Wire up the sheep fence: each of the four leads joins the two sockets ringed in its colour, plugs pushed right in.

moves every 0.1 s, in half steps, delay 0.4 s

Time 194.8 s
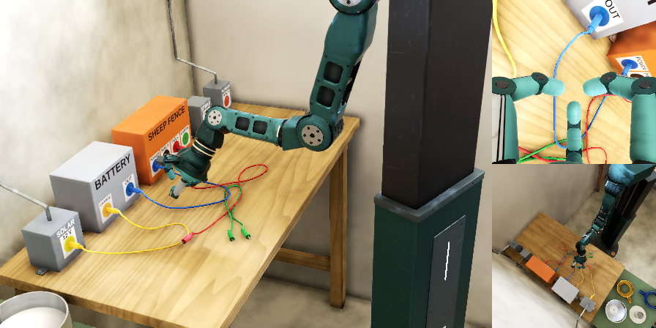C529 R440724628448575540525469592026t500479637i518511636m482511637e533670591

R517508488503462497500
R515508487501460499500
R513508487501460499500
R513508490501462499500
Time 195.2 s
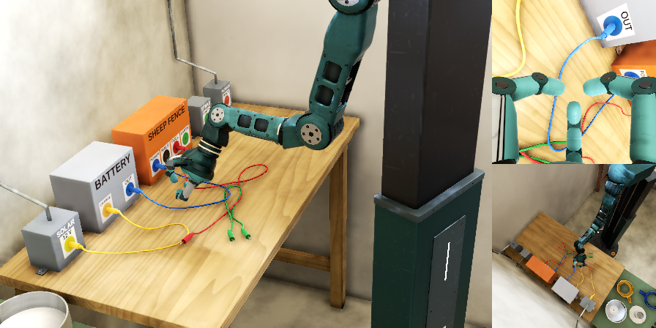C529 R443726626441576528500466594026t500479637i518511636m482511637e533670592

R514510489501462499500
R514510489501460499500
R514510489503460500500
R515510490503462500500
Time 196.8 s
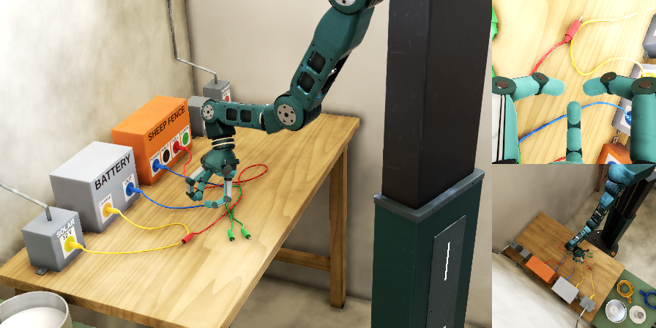C529 R457732616451578462414463536026t500479637i519511636m482511637e520663605

R515504487503462497500
R515504487503462497500
R515502487501460499500
R517502486501460499500
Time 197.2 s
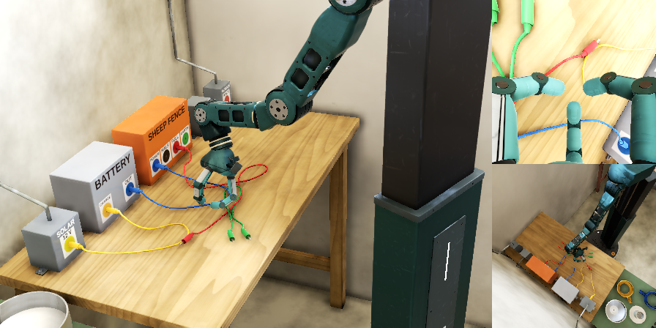C529 R460732613462579452408464513026t500479637i519511636m482511637e517661607

R517502486503462497500
R517502486503462497500
R515502487501460499500
R517500486500460497500
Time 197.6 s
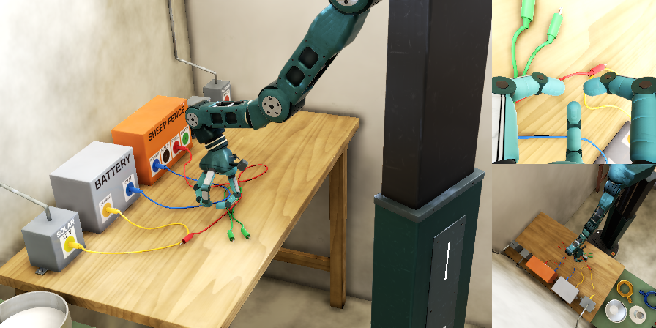C529 R464733610479580444408465485026t500479637i519511636m482511637e512658607

R517500486501460496500
R518500487503462494500
R517498488504462496500
R515498490501468496500
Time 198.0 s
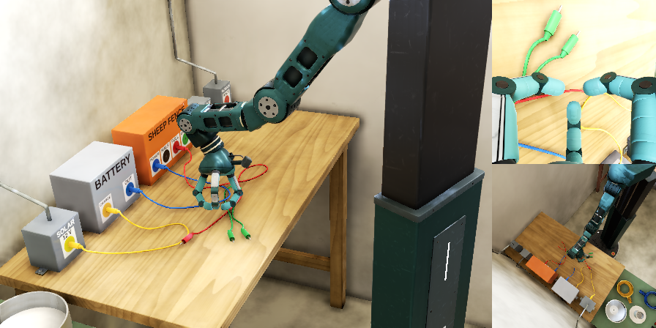C529 R469732607499581441416467456026t500479637i519511636m482511637e509657604

R513500493500476497500
R507500496500486497500
R501502499
hold
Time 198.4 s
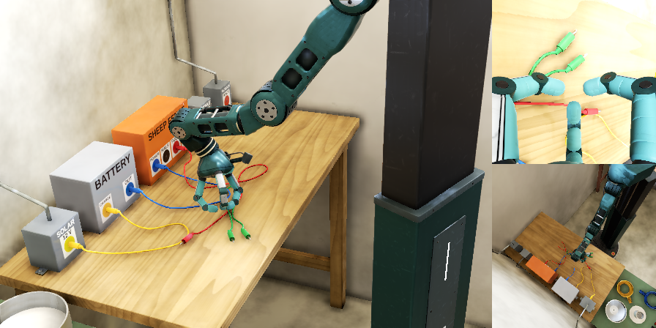C529 R473732604517582445430471435026t500479637i519511636m482511637e508658600

hold
hold
hold
hold
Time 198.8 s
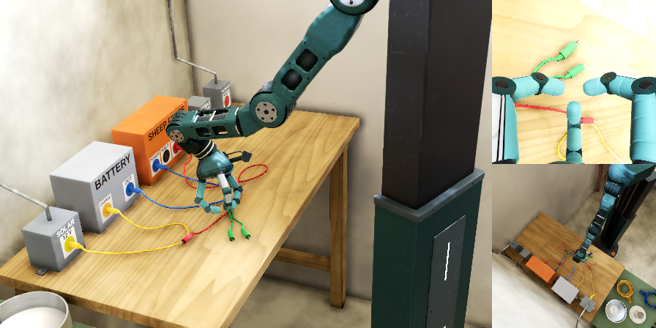C529 R474731604521582446434471430026t500479637i519511636m482511637e507658599

R499502501
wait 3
R504526487506502503500t500502499i499499499m502499499
R507548476507506504500t500504498i496498498m504498498
R511556469506506503500t500504500i496498500m503498500
R508550472t500501500i498499499m502499499
R508540477t500500501i500500501m501500501
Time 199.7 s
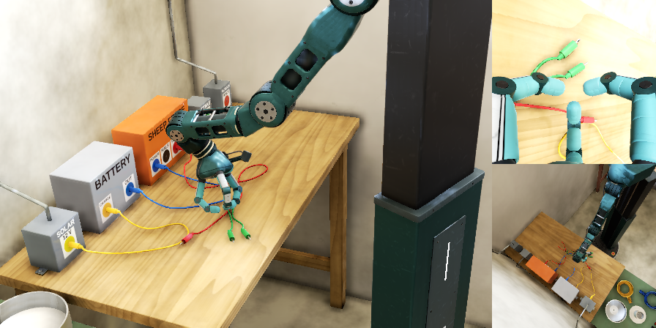C529 R473732604521582446434471431026t500479637i518511636m482511637e508658598

R504528484t500500499i499499500m501499500
R501516493t500503498i496498498m504498498
Rt500501500i499500500m501500500
Rt500502500i498499499m503498499
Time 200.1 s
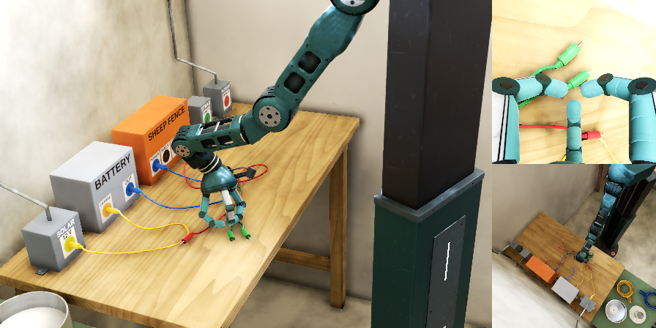C529 R476742598518584449432473432019t500482636i515509635m485509636e508659596

Rt500501502i500500502m500500502
Rt500504501i497498501m503498501
Rt500504501
Rt500505501i501501501m504498501
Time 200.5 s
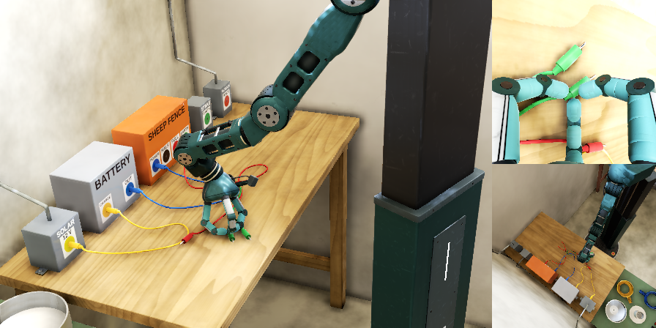C529 R476745597518584449432473432014t500484635i513508635m487508635e508659596

Rt500501499i498499499m502499499
Rt500504497i495497497m506497496
Rt500504496i493496496m507496495
Rt500504497i495497498m506497496
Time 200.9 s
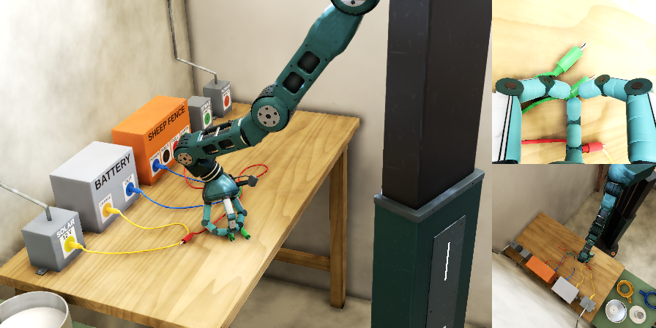C529 R476744597518584449432473432011t500486637i513507636m488507637e508659596

hold
Rt500503498
hold
hold
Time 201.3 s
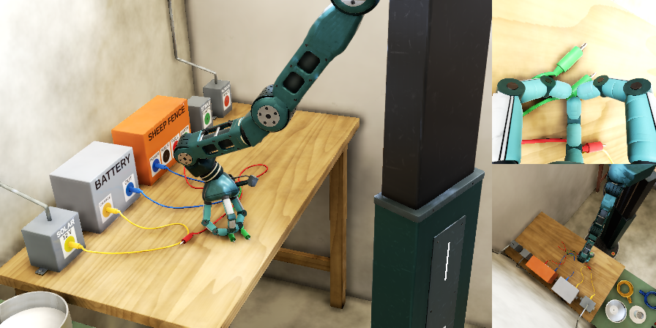C529 R476745597518584449432473432007t500488636i510506634m489506637e508659596

R499494501
R494478503500502503500t500504498i498499501m506497496
R480458506496512507500t500505497i498499500m506496495
R465444513493522510500m506497496
R455450518490528513500
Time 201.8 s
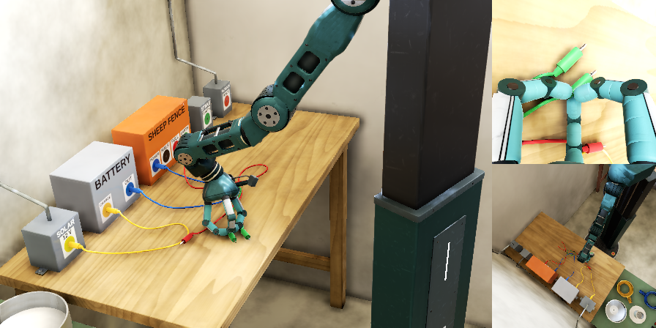C529 R476745596518584449432473432005t500488636i508505633m490506637e508659596

R451466519489532514500
R454478519490534513500
R459482516493534513500
R468486513495534514500
